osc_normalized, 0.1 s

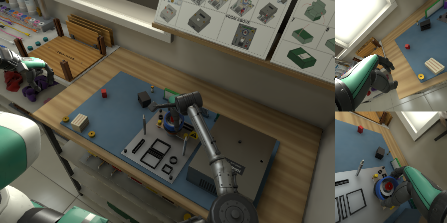R 595 -224 107, 1 -1 -100, 87 49 1, 70, tips 15 -1 125, 24 85 126, 6 84 125, -10 42 56, -22 41 51. L 518 268 170, 0 -1 -100, -99 16 0, 34, tips 15 -22 124, 24 -71 125, 6 -72 126, -10 -40 66, -22 -39 59. Base. Camera 20 -381 811, 63 20 -75, 34 -94 4

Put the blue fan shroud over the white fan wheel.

[0.006, 0.008, -0.014, -0.007, 0.017, -0.001, -0.14, 0.000, 0.000, 0.000, 0.000, 0.000, 0.000, 0.000, 0.000, 0.000, 0.000, 0.000, 0.000, 0.000, 0.000, 0.000, 0.000, 0.000, 0.000, 0.000, 0.000, 0.000, 0.28, 0.000, 0.000, 0.000, 0.000, 0.000, 0.000, 0.000, 0.000, 0.000, 0.000, 0.000, 0.000, 0.000, 0.000, 0.000, 0.000, 0.000, 0.000]
